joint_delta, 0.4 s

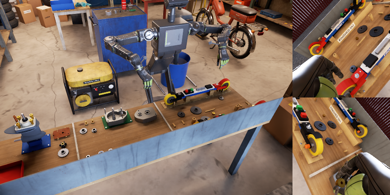R joints 19 87 -24 115 90 -50 -8, 417 -358 187, 0 0 -100, 85 53 0, 14, tips 15 32 124, 21 60 125, 4 62 126, -13 55 122, -28 56 109. L joints 44 82 -41 132 67 -64 36, 400 288 224, 1 -1 -100, -97 26 -1, 23, tips 15 -21 125, 15 -73 126, 6 -43 74, -10 -40 66, -21 -39 59. Torso joints 440. Base. Camera 1565 -800 1089, -72 28 -64, 35 94 1

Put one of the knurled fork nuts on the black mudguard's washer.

R498506499505494507522486t500510498i500495499m500493498r500500500l500500500 L502499500501500496502499t500500500i499500500m500500500r500500500l500500500 B500500500
